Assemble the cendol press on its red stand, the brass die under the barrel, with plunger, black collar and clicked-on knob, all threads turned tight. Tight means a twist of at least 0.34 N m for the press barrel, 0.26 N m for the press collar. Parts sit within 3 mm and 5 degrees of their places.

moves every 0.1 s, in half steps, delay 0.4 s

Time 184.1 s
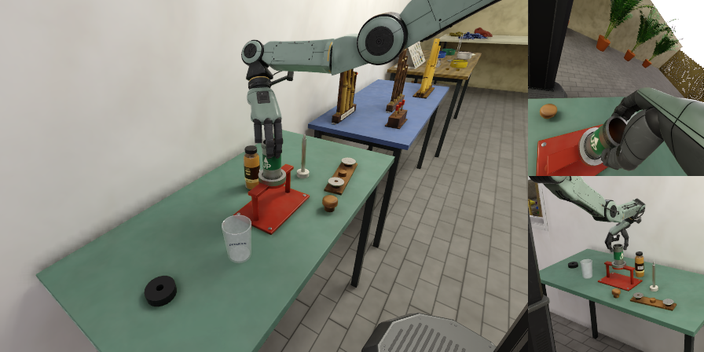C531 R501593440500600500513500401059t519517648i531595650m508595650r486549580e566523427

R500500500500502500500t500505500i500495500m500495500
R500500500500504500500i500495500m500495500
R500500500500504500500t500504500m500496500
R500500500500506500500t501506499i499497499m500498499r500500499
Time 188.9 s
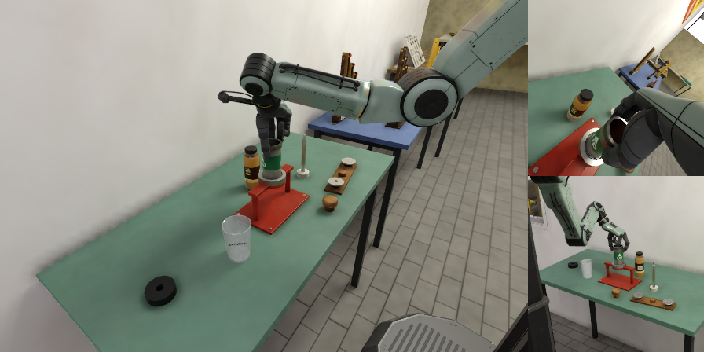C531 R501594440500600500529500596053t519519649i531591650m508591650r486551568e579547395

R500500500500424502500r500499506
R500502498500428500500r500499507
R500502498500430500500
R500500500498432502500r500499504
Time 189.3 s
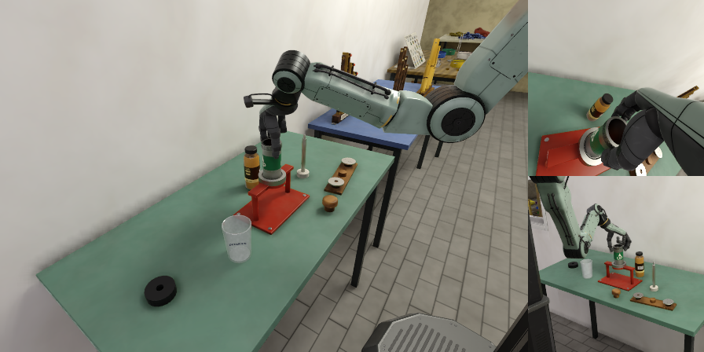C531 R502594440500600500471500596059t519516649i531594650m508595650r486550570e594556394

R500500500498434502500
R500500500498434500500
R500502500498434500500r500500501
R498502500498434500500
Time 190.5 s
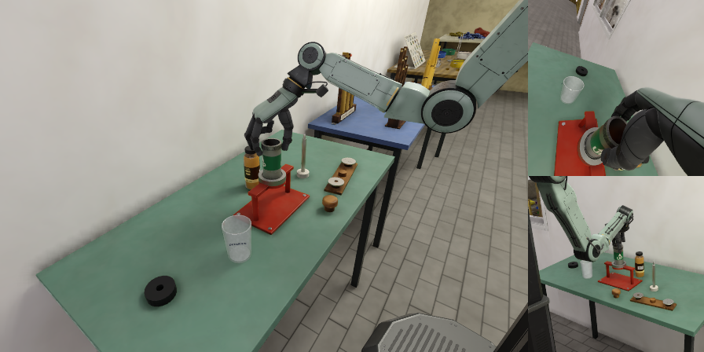C531 R502594440500600501405500469059t519517649i531595650m508595650r486549580e601557408

R500498500500424500500
R500498498500428498500
R500498498500432498500
R500498500500436498500
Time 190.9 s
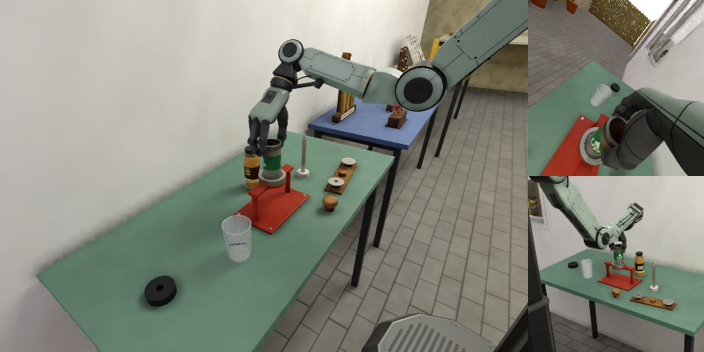C531 R502594440500600500439500421059t519517649i531595650m508595650r486549580e589548418

R500498500500444500500
R500498500500458500500
R502498500500478500500
hold
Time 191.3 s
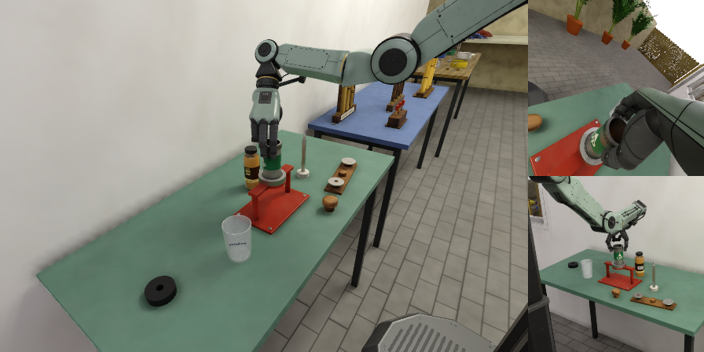C531 R502594440500600500488500401059t519517649i531595650m508595650r486549580e575534425

hold
hold
Rt500503500i500498500m500498500
R498502500500502500500t500505500i500495500m500495500
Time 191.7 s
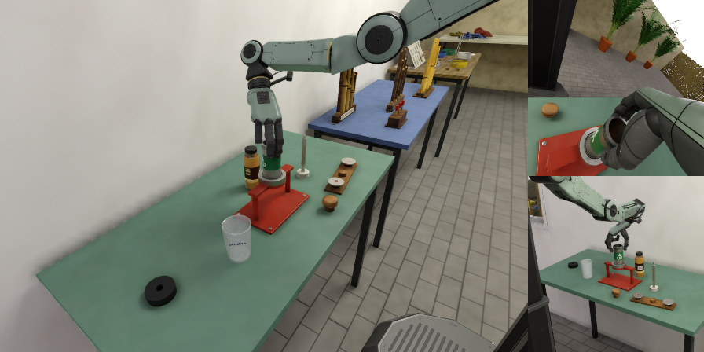C531 R502594440500600500514500401059t519517649i531595650m508595650r486549580e566522427

R500500500500504500500t500505500
R500500500500504500500t500505500i500495500m500496500
R500500500500506500500i500499500
R500498500500510500500t501514498i499495499m500495498r500500497
R500500500500528500500t502523495i499490498m500490497r500500496
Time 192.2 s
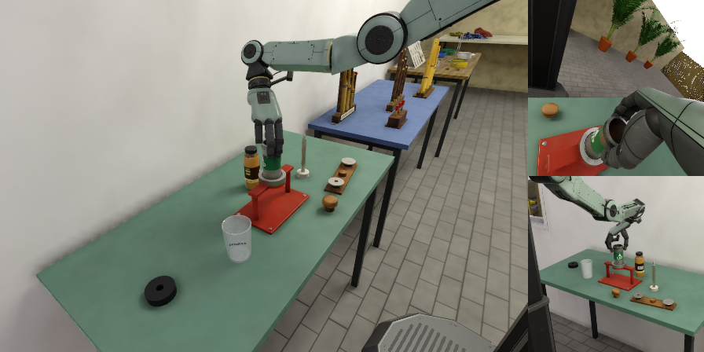C531 R502594440500600500513500401055t519519649i531593650m508593650r486549580e566522427

R500500500500546500500
R500498500500560500500i499489499m500489498r500500497
R502500498500568500500t502519497i499490499m500490498r500500497
R500500498500574500500t502516497m500491498r500500497
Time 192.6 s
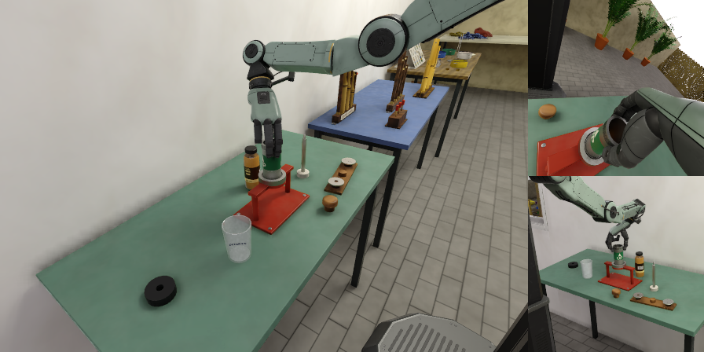C531 R502594440500600500508500400050t519521649i531590650m508590650r486549579e567524427

R500500500500578500500t502515498i499493499m500493499r500501497
R500500500502580500500t502512498i499494499m500495499r500501497
R500500500502580500500t501510499i499495499m500496499r500501497
R500500498502580502500t501509499i499496499r500501497
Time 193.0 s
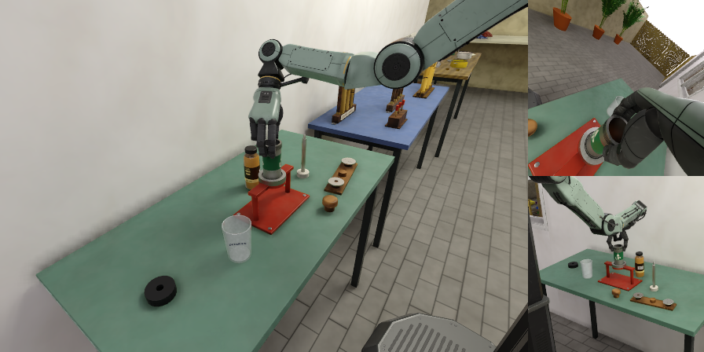C531 R502594440500600500466500406047t519523648i531589650m508589650r486549575e579538424

R500500498502578502500t501508499i499497499m500497499r500501497
R500500500500574500500r500501498
R500500500500570500500t502510499i499496500r500501499
R500500500502568500500t502512499i499495500m500495499r500501499
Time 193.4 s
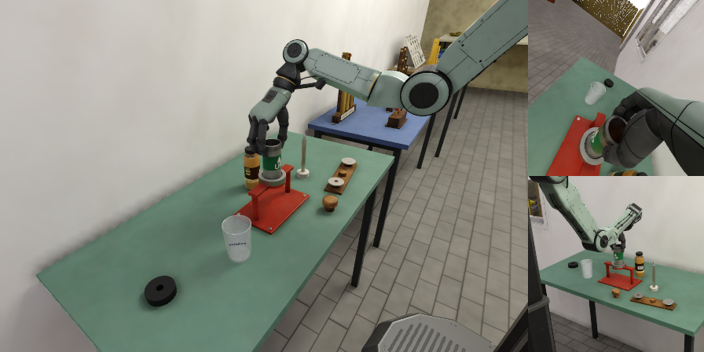C531 R502594440501600499418500442048t519522649i531589650m508589650r486550571e593551415

R500500500502566500500t502513498i499494499
R500500500502566500500t502512498
R498500500502566498500t502510498i499495499
R498500500502566498500t501509499m500496499
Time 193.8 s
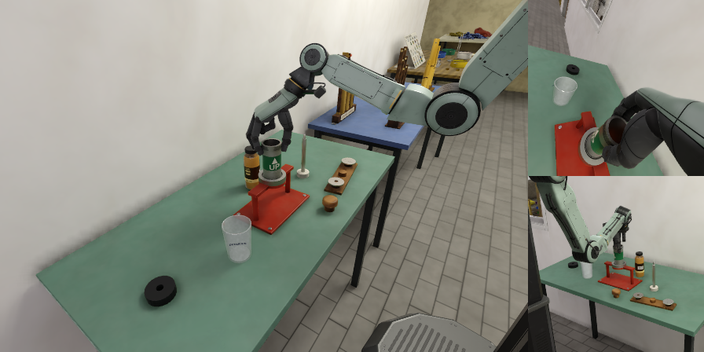C531 R502594440500600499400500495049t519521649i531590650m508589650r486551568e604559405

R500500500500566500500t501510499
R500500500500568500500t501512498m500496499
R498500500502568498500
R498500500501568496500
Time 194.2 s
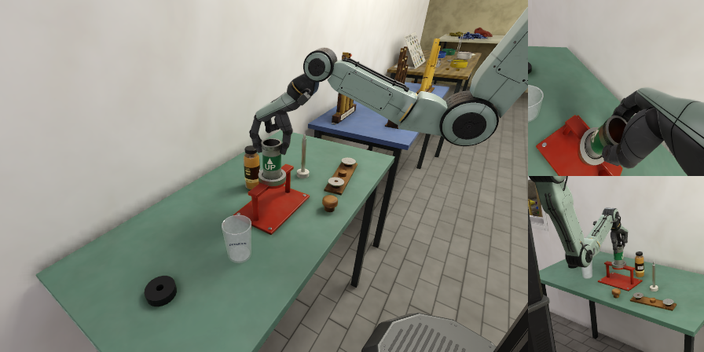C531 R502594440500600500410500544048t520522649i531589650m508589650r486552567e607561399

R498500500500572498500
R498500500500578498500
R498500500499580496500
R498500500499582496500
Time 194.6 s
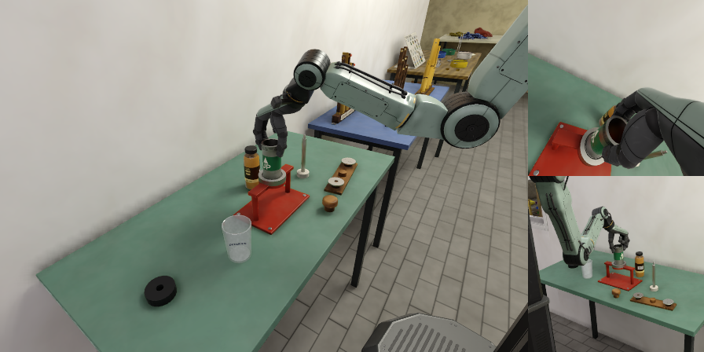C531 R502594440499600500444500583048t520522649i531589650m508589650r486552567e603560395

R498500500500578498500t502513498m500495499
R500498500500562498500i500495499
R500498502499542496500t503513499
R500498502499520496500
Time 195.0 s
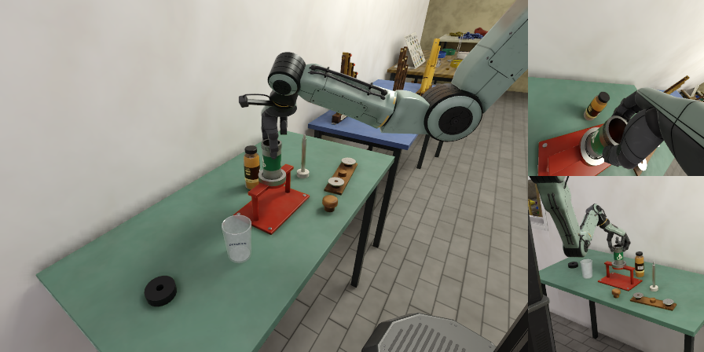C531 R502594440499600500498500600048t519521648i531589650m508589650r486552567e590554394

hold
Rt504512499
Rt503511499m500496499
Rt501506499i499498500m500498499
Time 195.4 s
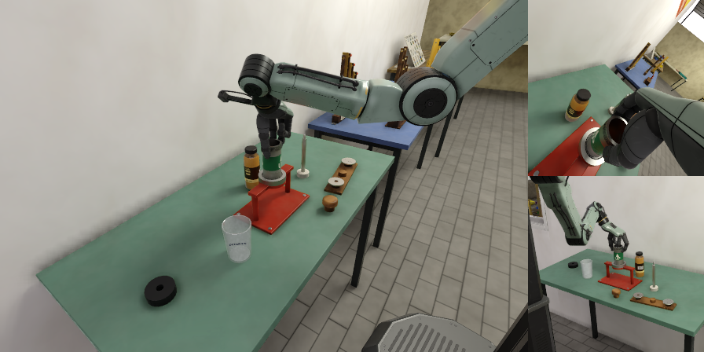C531 R502594440499600501543500590048t518522648i531589650m508589650r486552567e577546395

R498500502498498500500t499501500i500499500m500499500
Rt499500500i500501500m500501500
R500500502500496498500t500499500
R500500500500484498500i500501500m500501500
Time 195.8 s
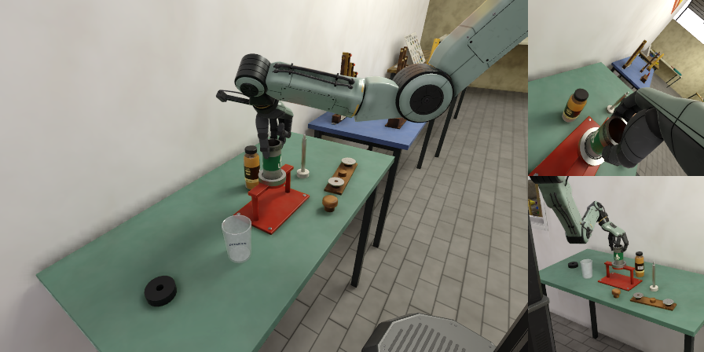C531 R502594440500600500545500589048t519522649i531589650m508589650r486552567e576545396

R500500500500464500500t501500500i500502500m500502500
R502500500500446500500t500496500i500505500m500505500
R502500500500428500500i500504500m500506500r500498505
R502500502500418500500m500504500r500499506
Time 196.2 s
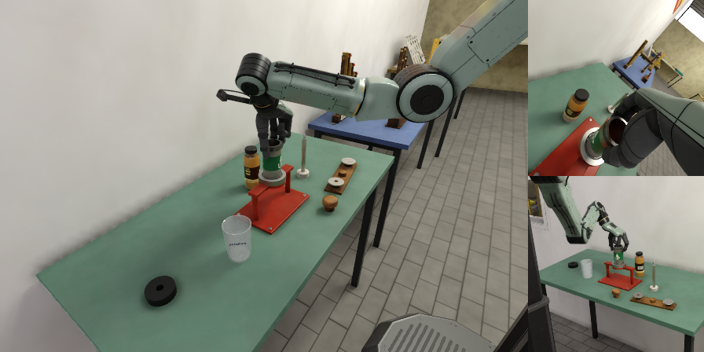C531 R502594440500600500544500590051t518519649i531590650m508590650r486552567e577545396

R502500502500420500500t500500499m500501500r500499506
R500500500500422502500r500499507
R500502500500426502500
R500502500498430502500t500501500r500499505
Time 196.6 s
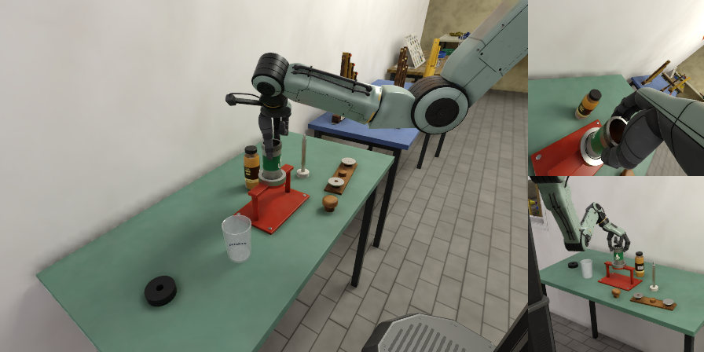C531 R501594440500600500506500600059t519516649i531594650m508594650r486551568e587552394

R500500500498430500500
R500500500500432500500
R500500500500434502500
R500502500498436502500
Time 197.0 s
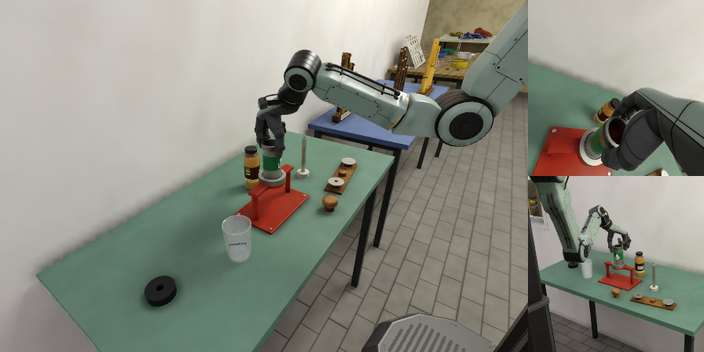C531 R502594440501600500449500586059t519517648i531594650m508596650r486549577e601559395

R500502500498436500500
R500500500498434500500
R498500500498434500500
R498500500498432500500
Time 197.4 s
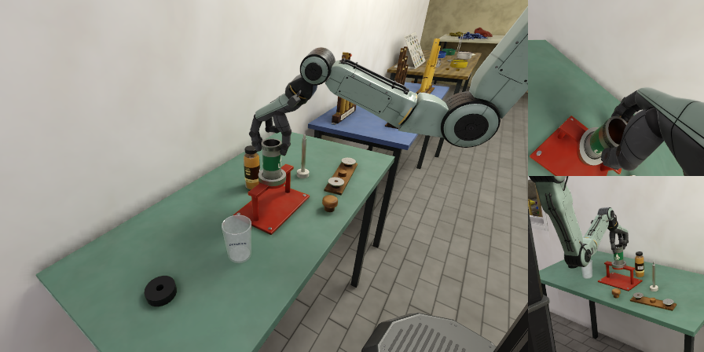C531 R502594440500600501413500549059t519517648i531594650m508596650r486549579e607561398

R500500500498428498500
R500500500498426498500
R500500500498424498500
R500500500498422498500
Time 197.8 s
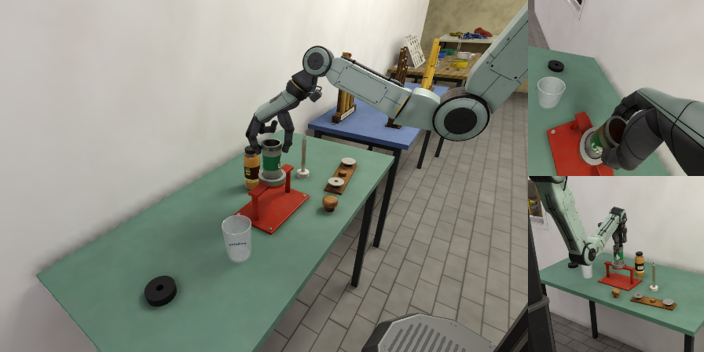C531 R502594440500600501400500502059t519517648i531594650m508596650r486549579e605559404

R500498500500422500500
R500498500500422500500
R500498500500424498500
R500498498500428498500
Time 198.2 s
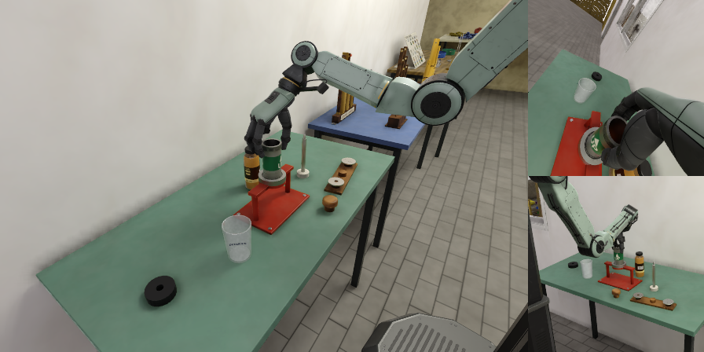C531 R502594440500600500415500448059t519517648i531594650m508596650r486549579e595553414

R500498498500432498500
R500498500500436498500
R500498500500444500500
R502498500500460500500
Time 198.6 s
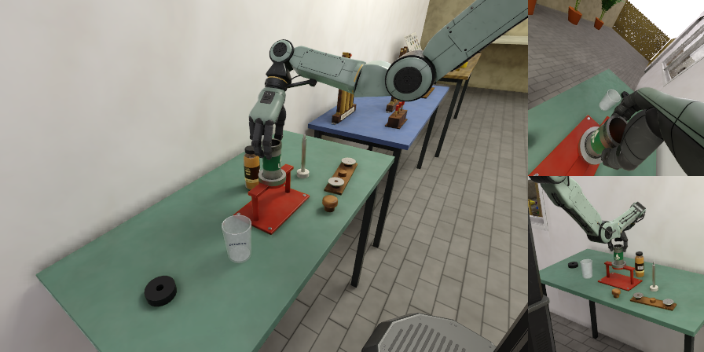C531 R502594440499600501458500409059t519517648i531594650m508596650r486549579e582541423

R500498500500480500500
hold
hold
hold
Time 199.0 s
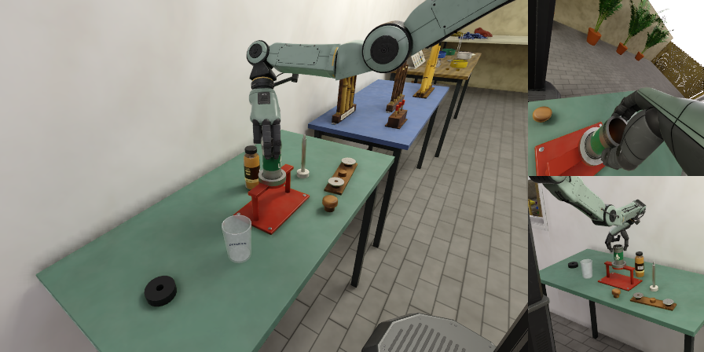C531 R502594440500600500505500400059t519517648i531594650m508596650r486549579e568526427

Rt500503500i500497500m500497500
R500502500500502500500t500505500i500495500m500495500
R500502500500504500500m500495500
R500500500500506500500t500504500i500496500m500495500
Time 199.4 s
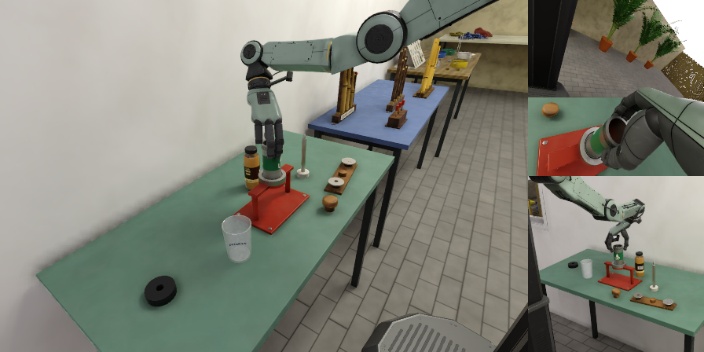C531 R502594440500600500514500401059t519517648i531594650m508596650r486549579e565522427

R502498500500506500500t501507499i499497500m500497499r500500499
R500500500500510500500t502517498i499492499m500493498r500500496
R500500500500528500500t503525495i498489498m500490497
R500500500500546500500t503523496r500500496
R502500500500560500500i499487498m500489497r500500497
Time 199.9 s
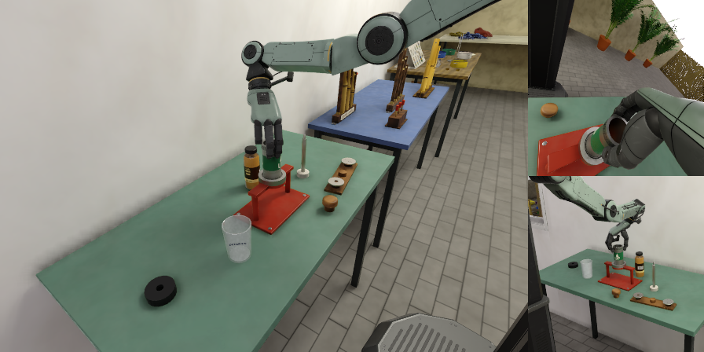C531 R501594440500600500512500401051t519520648i531591650m508591650r486549579e566523427

R502500500500568500500t502520496i499488498m500490497r500500497
R500500498500574500500t502518497i499489498m500491498r500501497
R500500500500578500500t502517497i499491498m500492498r500501497
R502500500500580502500t502515498i499492499m500493499r500501497
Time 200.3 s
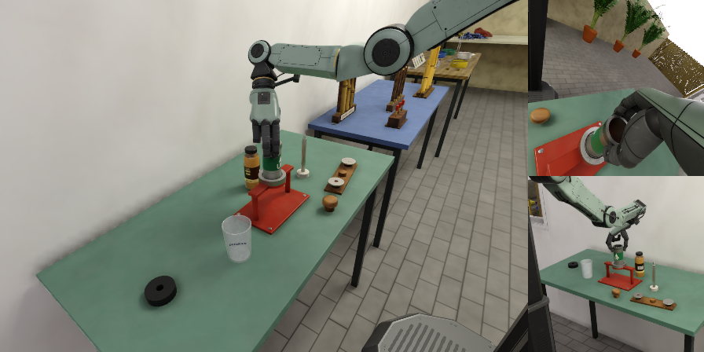C531 R501594440500600500491500400048t519523648i531590650m508590650r486549575e572530426

R500500498500580502500t501514498m500494499r500501497
R500500498500580500500t501513498i499492499r500501497
R500500500502578500500i499493499
R500500500502574500500t502512498i499494499m500495498r500501498
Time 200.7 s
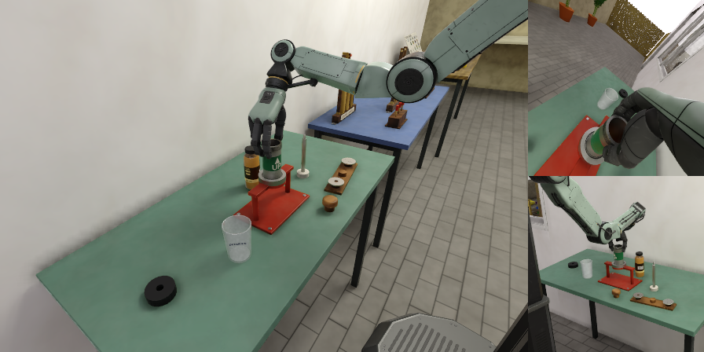C531 R502594440501600500440500420048t519522649i531589650m508589650r486550572e586545420

R500500500502570500500t502511499m500495499r500501499
R500500500502568500500m500496499
R500500500502568500500m500495499
R500500500502566500500
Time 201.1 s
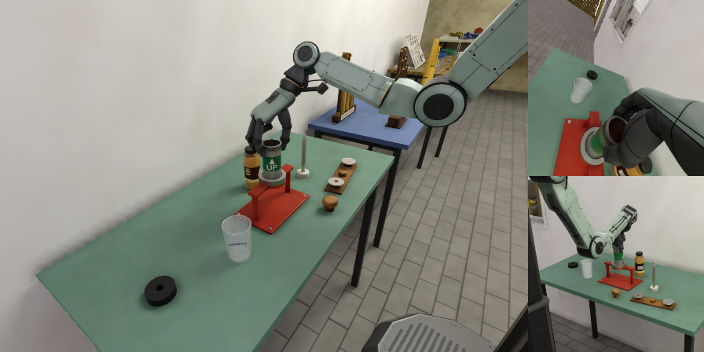C531 R502594440500600499405500469048t519522649i531589650m508589650r486551568e599556410

R500500500502566500500
R498500500502566500500
R498500500500566500500
R500500500500568500500
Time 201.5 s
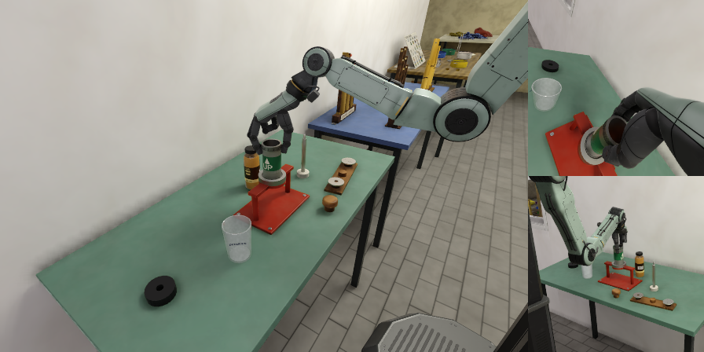C531 R502594440500600499402500521049t519521649i531590650m508589650r486552567e606560402

R500500500502568500500
R498500500502568498500
R498500500500572498500
R498500500500576498500t502511498i499495499m500497499
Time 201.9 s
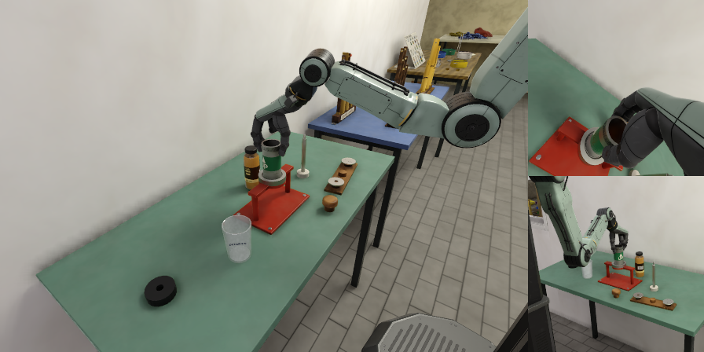C531 R502594440500600499424500565049t519521649i531589650m508589650r486552567e606561397

R498500500500580498500
R498500500500584498500
R498500500500576498500t502513498i500494499m500496499
R498498500500562498500t502516498i500493499m500494499
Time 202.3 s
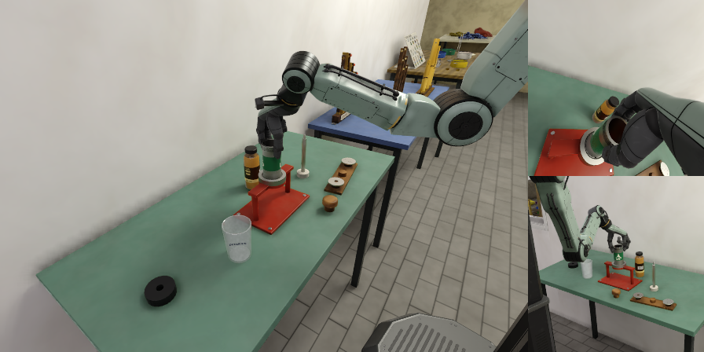C531 R502594440500600500468500595049t519521649i531589650m508589650r486552567e597558394

R500498502500542498500
R500498502500520498500t503516498
Rt503515498i499493499
hold
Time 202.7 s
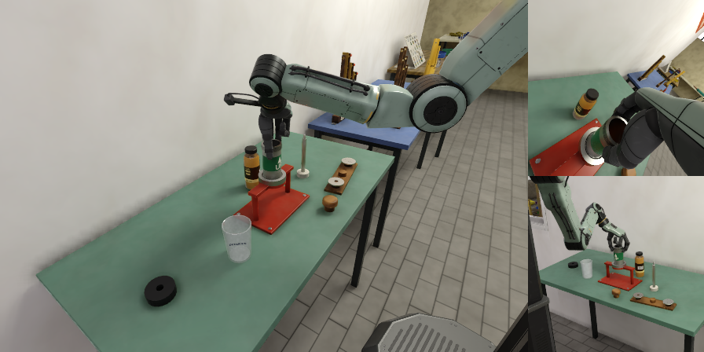C531 R502595440499600500527500596049t519521648i531589650m508589650r486552567e582549395

Rt503513498i499494499m499495499
Rt502507499i499497499m500497499
R500500502498498500500t500501500i500499500m500499500
R500500502498496500500t499500500i500501500m501501500
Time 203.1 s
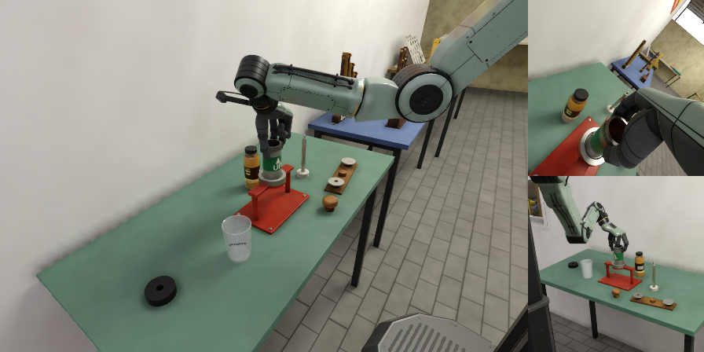C531 R502594440500600501546499589048t518522649i531589650m508589650r486552567e576545396

R500500502500496500500t500499500m500501500
R500500500500486500500i500501500m500502500
R500500500500466500500i500502500m500502500
R500500500500444500500t500497500i500504500m500504500
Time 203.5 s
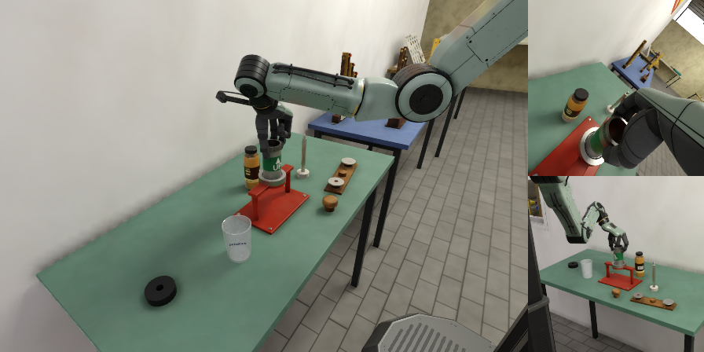C531 R502595440500600500545500589050t519521649i531590650m508589650r486552567e576545396

R502500500500428500500t500496500m500504500
R502500502500420500500
R502500502500418500500t500499500r500498505
R500500500498422502500t500501500i500501500r500499506
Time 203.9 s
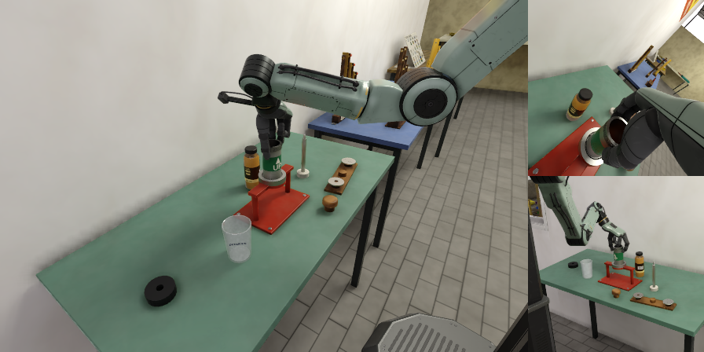C531 R501594440500600500533500595053t519519649i531591650m508591650r486552567e580548395

R500502500498426502500t501501500r500499506
R500502500500430502500r500499507
R500500498500434502500
R500500498498434500500t500501500r500498505
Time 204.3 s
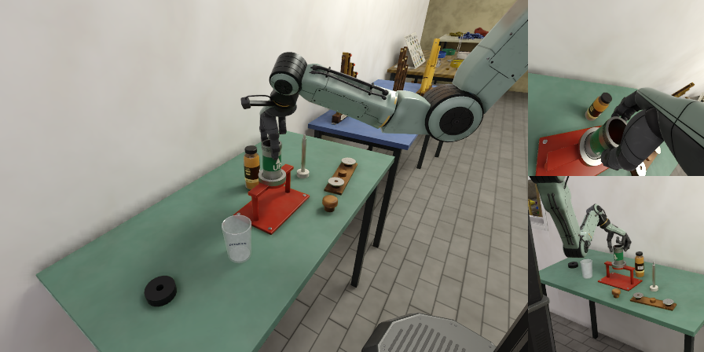C531 R502594440501600500475500597060t519516649i531594650m508595650r486551568e595557394

R500500500498434500500
R500500500498436502500
R500502500498436500500r500500501
R500500500498434500500
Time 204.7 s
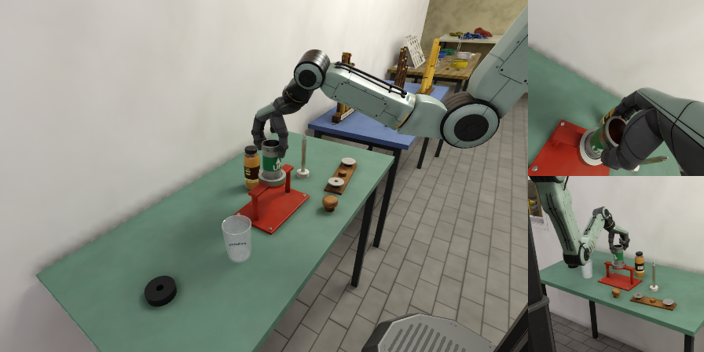C531 R502594440500600500429500570060t519516649i531595650m508595650r486549577e605560396

R500500500498434500500
R498500500498432500500
R498500500498428500500
R500500502498426500500
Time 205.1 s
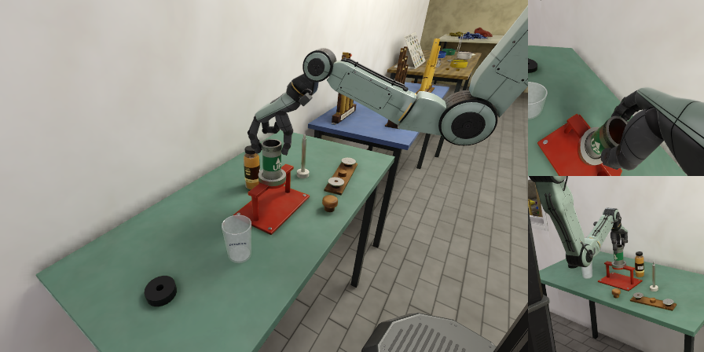C531 R502594440501600500404500528059t519517649i531595650m508595650r486548579e607560400

R500500502498424500500
R500500500500422498500
R500498500500422498500
R500498498498422498500
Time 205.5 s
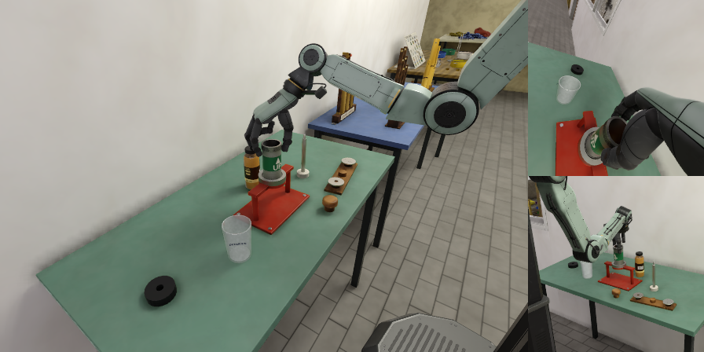C531 R501594440500600500403500476059t519517649i531595650m508595650r486548580e601557408

R500498498498422498500
R500498500500428498500
R500498500500432500500
R500498500500436500500
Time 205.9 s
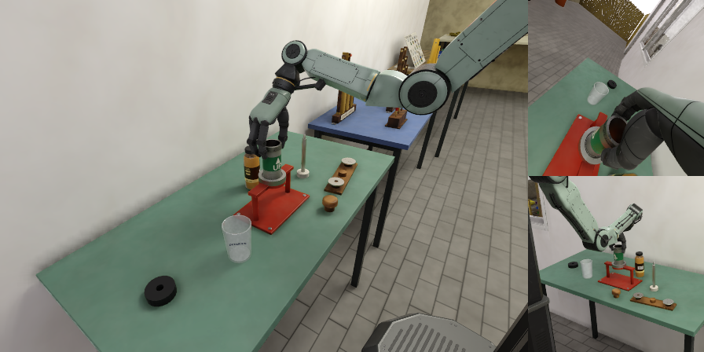C531 R502595440500600501433500426059t519517649i531595650m508595650r486548580e589548418

R500498498500444498500
R502498498500458498500
R500498500500478500500
R500500500
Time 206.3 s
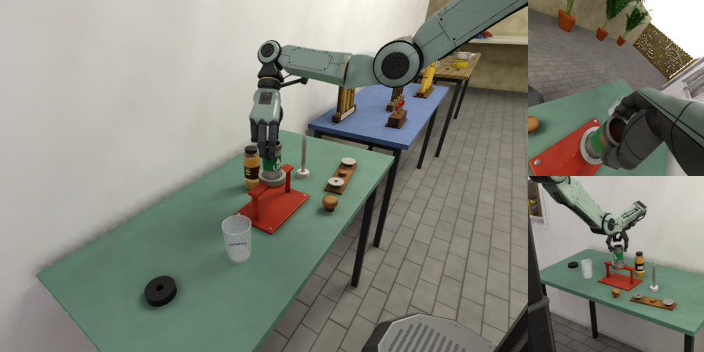C531 R502595440500600500482500402059t519517649i531595650m508595650r486548580e575533425

hold
hold
Rt500503500i500498500m500497500
R500500500500502500500t500505500i500495500m500495500
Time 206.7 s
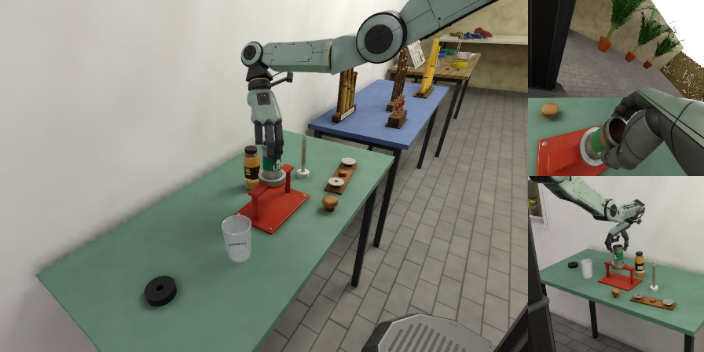C531 R502594440500600499514499401059t519517649i531595650m508595650r486548580e565522428

R500500500500504500500t500505500m500495500
R500500500500506500500t500505500i500495500m500496500
R500500500500506500500t500503499i499500500m500499499
R500500500500510500500t501512498i499496499m500495498r500500497
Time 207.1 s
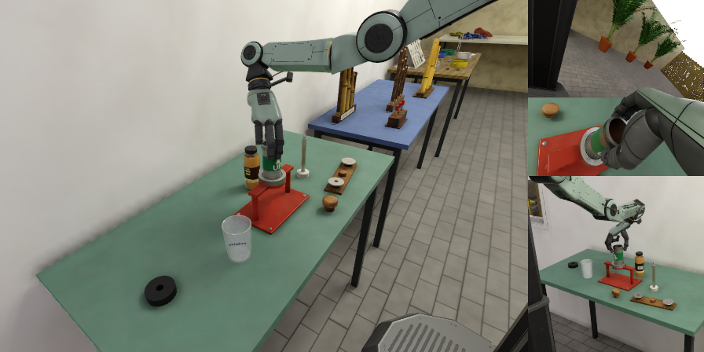C531 R502594440500600500514500401058t519517649i531595650m508595650r486548580e565522428

R500500500500528500500t502521496i499491499m500491497r500500496
R500498500500546500500t503524495i499490498m500489497
R500498500500558500500i499488498m500488497r500500496
R500500500500566500500t502522496i499489498
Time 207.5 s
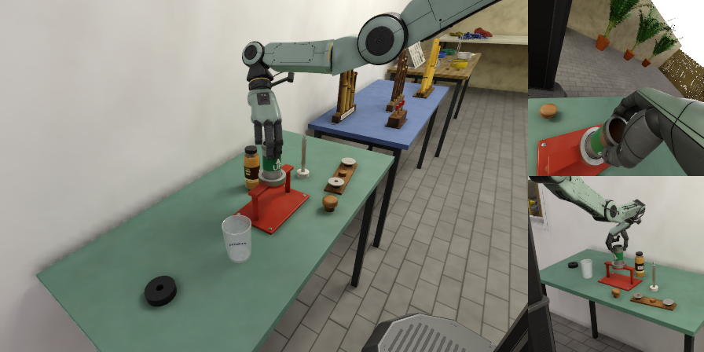C531 R502594440500600500510500401050t519521649i531590650m508590650r486548580e566523427

R500498498500570502500t502518497i499490499m499490498r500500497
R502500500502576502500t501517497i499492499m499492498r500501497
R500500500500580500500t501516498i499493499m500493499r500501497
R500500500500582500500t501514498i499494499m500494499r500501497
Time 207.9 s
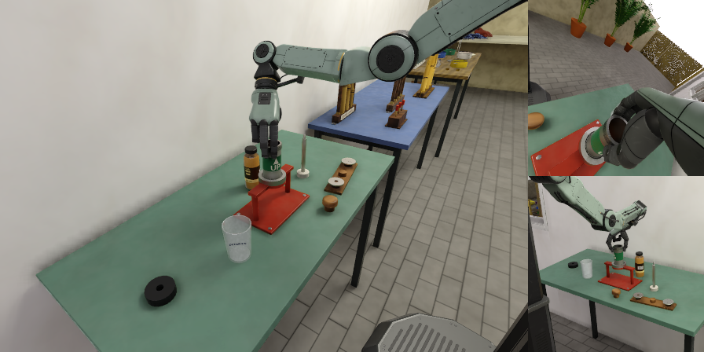C531 R502595440501600500479500402047t519523648i531589650m508589649r486548576e575534425

R500500500502580500500t501513498r500501497
R500500500502576500500t501511499i499495500m500495499
R500500500500574500500t501510499r500501498
R500500500500572500500t501509499i499496499m500496499r500502499
